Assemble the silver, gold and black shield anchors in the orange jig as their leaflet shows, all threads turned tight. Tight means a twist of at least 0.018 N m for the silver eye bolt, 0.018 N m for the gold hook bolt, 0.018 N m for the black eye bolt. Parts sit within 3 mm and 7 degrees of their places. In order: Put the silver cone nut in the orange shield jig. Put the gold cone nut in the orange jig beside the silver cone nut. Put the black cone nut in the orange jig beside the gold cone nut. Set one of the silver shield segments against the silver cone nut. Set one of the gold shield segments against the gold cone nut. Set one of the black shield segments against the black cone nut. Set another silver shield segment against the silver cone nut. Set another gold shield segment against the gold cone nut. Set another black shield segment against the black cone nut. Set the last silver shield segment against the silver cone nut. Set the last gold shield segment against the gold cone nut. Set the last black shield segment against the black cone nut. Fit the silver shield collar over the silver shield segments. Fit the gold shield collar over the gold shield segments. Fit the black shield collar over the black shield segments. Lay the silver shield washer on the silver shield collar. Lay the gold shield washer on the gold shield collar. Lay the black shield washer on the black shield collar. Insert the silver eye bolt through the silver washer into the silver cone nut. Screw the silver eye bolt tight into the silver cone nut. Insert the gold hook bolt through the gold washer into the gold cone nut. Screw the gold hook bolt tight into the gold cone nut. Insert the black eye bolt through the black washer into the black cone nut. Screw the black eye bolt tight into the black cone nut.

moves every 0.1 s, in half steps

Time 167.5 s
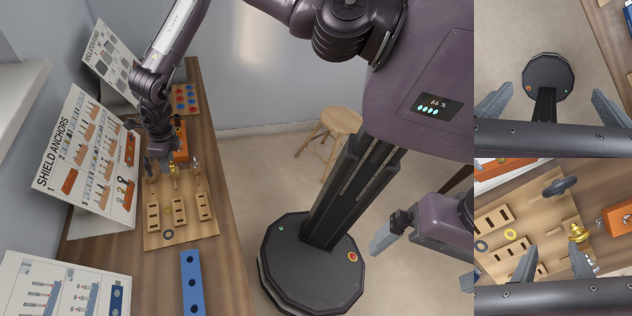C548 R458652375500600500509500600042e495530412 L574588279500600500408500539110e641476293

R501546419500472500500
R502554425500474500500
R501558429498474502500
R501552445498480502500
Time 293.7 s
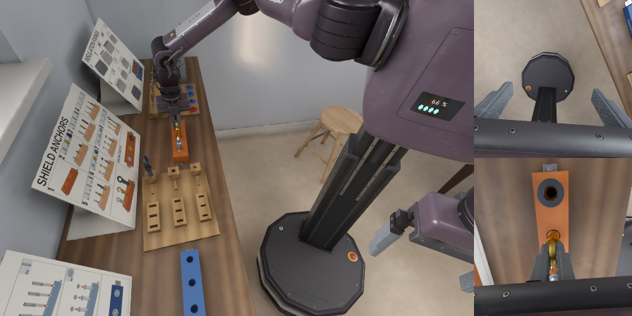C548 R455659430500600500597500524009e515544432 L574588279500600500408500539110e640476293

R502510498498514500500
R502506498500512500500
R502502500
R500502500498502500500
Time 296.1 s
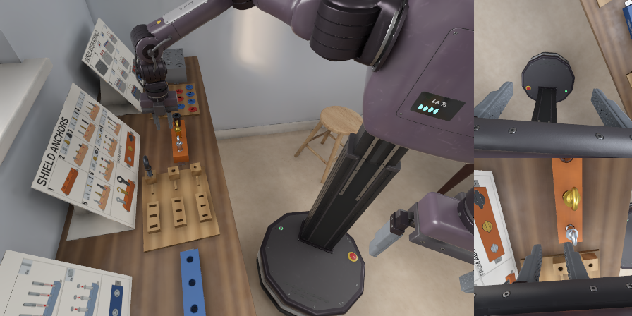C548 R448646410500600500598500521031e512540430 L574588279500600500408500539110e640476293

R469490404500494500500e450508460
R470490406500494500500e450510456
R472492408500496500500e451510452
R475494415500496500500
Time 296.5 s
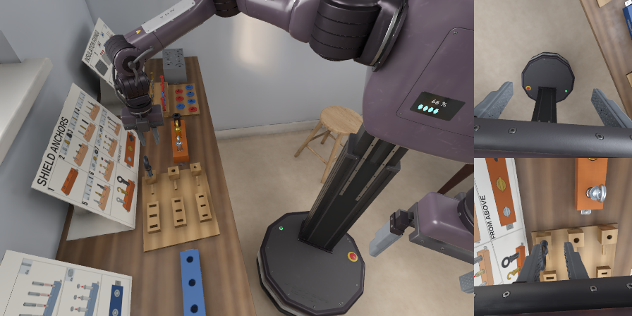C548 R442644392500600500597500524031e502542421 L574588279500600500408500539110e641475293

R478502432
R487508455500498500500
R495508479
R501504494
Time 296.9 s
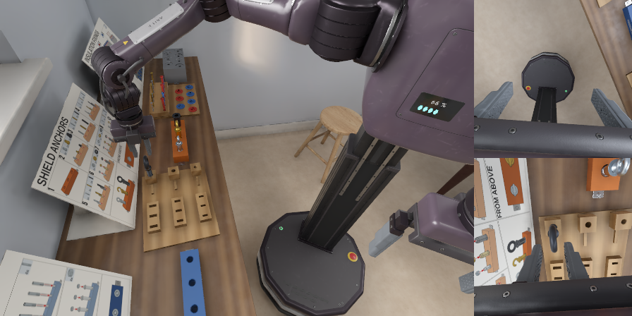C548 R438646380500600501597500526031e496543414 L574588279500600500408500539110e641475293

hold
hold
hold
R502498500
R502500500
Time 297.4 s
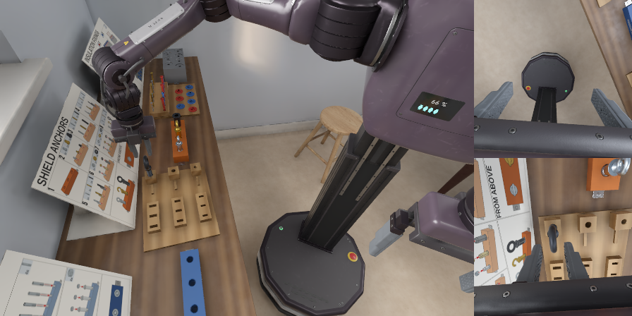C548 R439646380500600501597500526031e496543414 L574588279500600500408500539110e641475293

R502504500
R504512503
R504524501
R502536500498498502500
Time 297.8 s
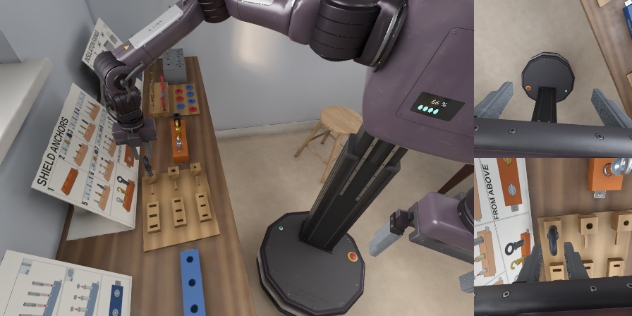C548 R439649380500600501597500526031e495543412 L574588279500600500408500539110e641475293

R502540500
R502538502500500500500
R502530500
R502522500
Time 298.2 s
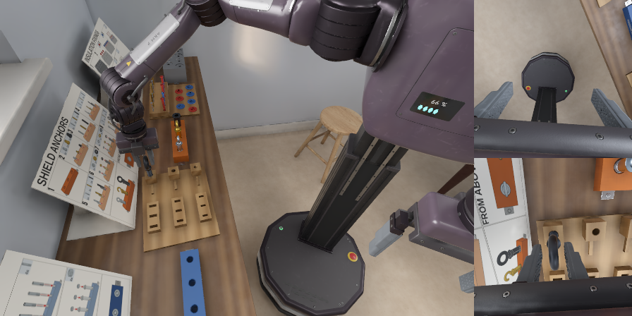C548 R438657380500600500596500526031e492543408 L574588279500600500408500539110e641475293

R504512501
R504504501500500502470
Re493492491
R504498503500500500500
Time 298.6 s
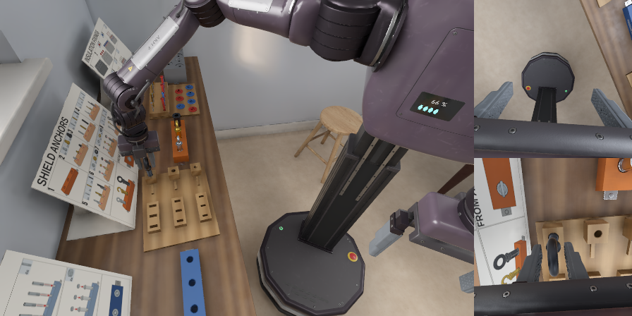C548 R439660380500600500596500526031e491542407 L574588279500600500408500539110e641475293

hold
R502498500
hold
hold
R502494500
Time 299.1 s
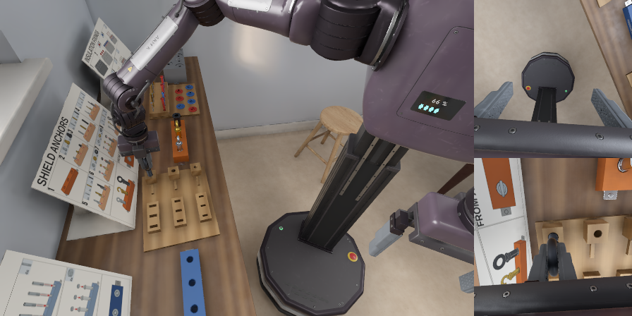C548 R439660380500600500596500526011e491542406 L574588279500600500408500539110e640475293

R502488500
R504476503
R504466503
R504456501
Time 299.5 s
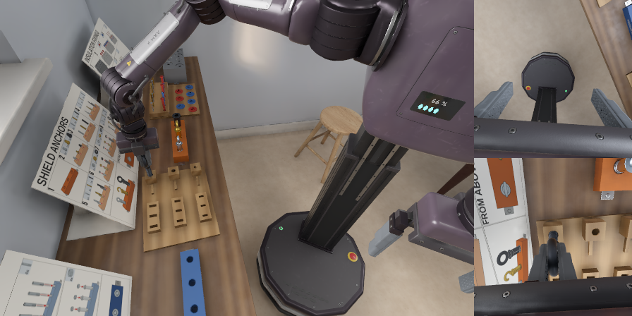C548 R439656380500600500596500527011e492542409 L574588279500600500408500539110e640475293

R504448501
R504438503500496500500
R504434511500490500500
R508442526500472500500
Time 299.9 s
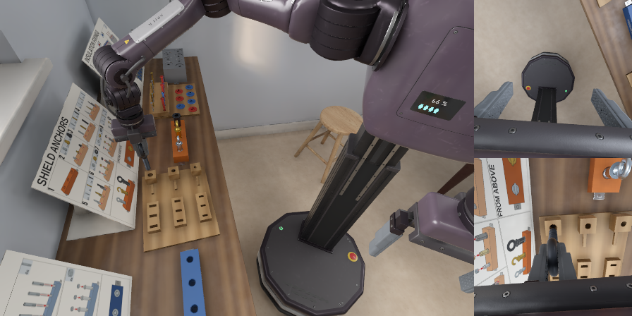C548 R439644381500600500595500530011e496540415 L574588279500600500408500539110e640475293

R511456542500454500500e523490524
R513470557500440500500e524490526
R514480563500430500500e524484526
R516484565500426500500e521478520
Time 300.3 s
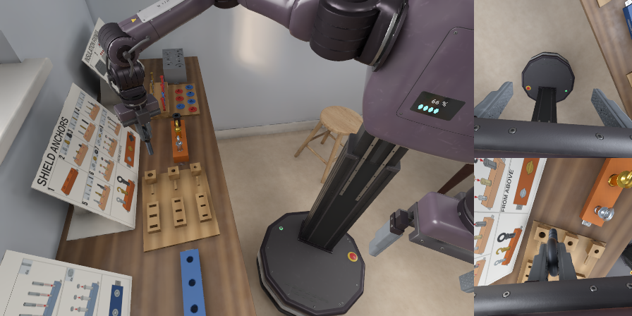C548 R440637391500600500579500562011e502537422 L574588279500600500408500539110e640475293

R516484567500424500500e522472518
R516482567500424500500e523474518
R516482567500424500500
R516484567500424500500
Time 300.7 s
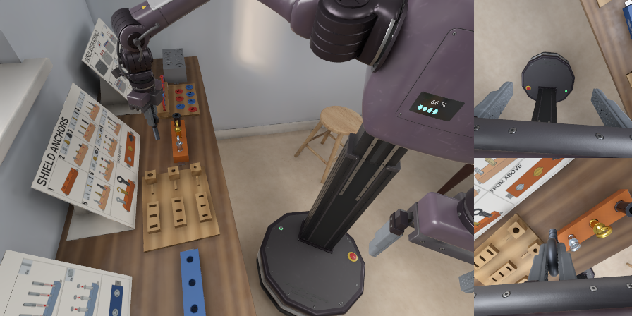C548 R444634407500600500525500597011e508530426 L574588279500600500408500539110e641476293

R515484569500426500500
R515484569500424500500
R516484567500424502500e514474504
R516486567500424502500
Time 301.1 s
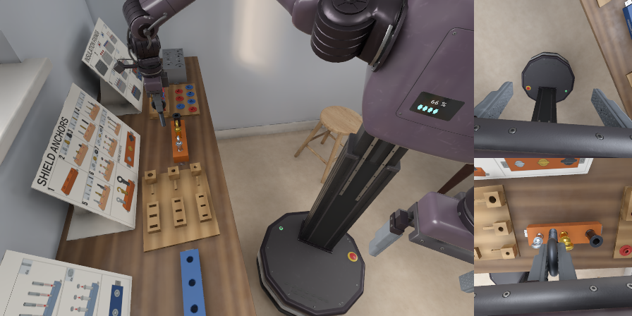C548 R446631422500600500468500595011e512523427 L574588279500600500408500539110e641475293

R517488570500424500500
R518492568502424500500
R516500567502426500500
R514514565500428500500e489500492
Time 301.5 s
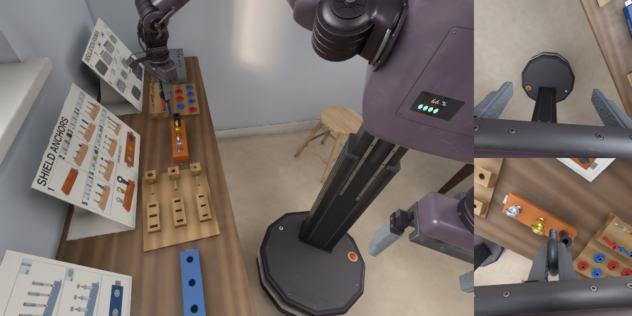C548 R449630435500600500426500568011e512517426 L574588279500600500408500539110e640475293

R515528561500430500500
R511536548500444502500
R509534534500462500500
R507522517500482500500
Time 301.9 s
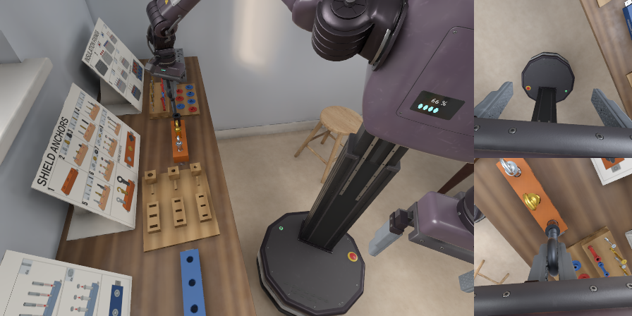C548 R451638447500600500403500525011e509520424 L574588279500600500408500539110e640475292

R505508505502494500500
R504500501
hold
hold
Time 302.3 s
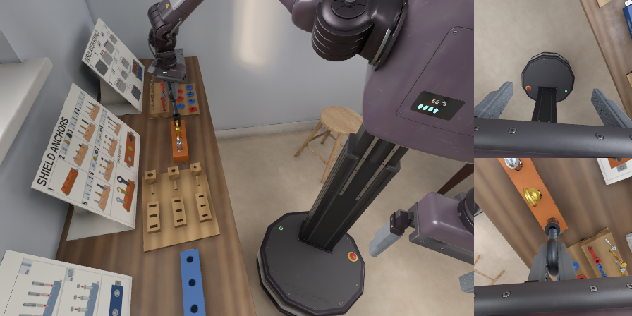C548 R451639448500600501403500522011e509521424 L574588279500600500408500539110e640475292

hold
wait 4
R504498501
hold
R504500499
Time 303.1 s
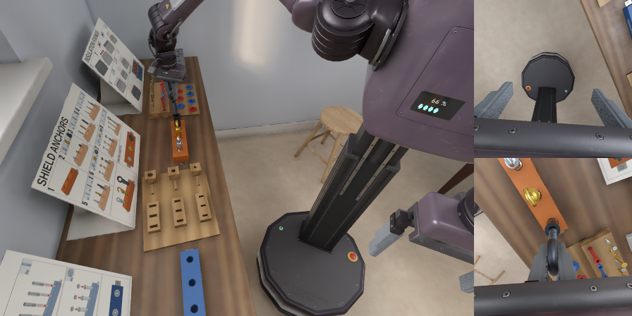C548 R451640448500600501403500523011e509521424 L574588279500600500408500539110e640475292

R505504497
R504510499
R504514501
R504514501
